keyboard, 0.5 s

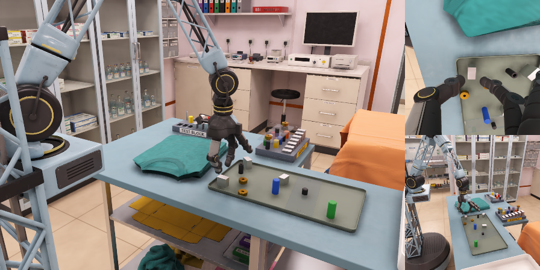R 70 451 972, 3 100 4, 60 -5 80, 30, tips 0 -28 176, 30 125 157, 0 26 178, -30 122 159. Base. Camera 537, 0 34 94, 100 0 0

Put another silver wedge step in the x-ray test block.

> f33 x1
